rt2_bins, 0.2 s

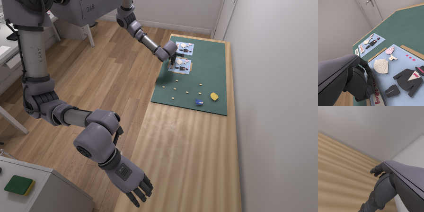R 487 -385 1039, 0 0 -100, 100 0 0, 96, tips 15 -12 123, 26 105 124, 5 106 125, -16 106 122, -40 102 103. L 178 455 832, 0 0 -100, 35 -94 0, 0, tips 15 -43 107, 21 -53 109, 5 -44 67, -12 -41 60, -27 -39 54. Base. Camera 627 -488 1654, -31 53 -79, 84 53 3

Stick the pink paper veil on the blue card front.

0 128 128 128 128 128 128 0 128 128 128 128 128 128 128 128 128 128 128 128 128 128 128 128 128 128 128 128 128 254 128 128 128 128 128 128 128 127 127 128 127 127 128 128 128 128 128 128
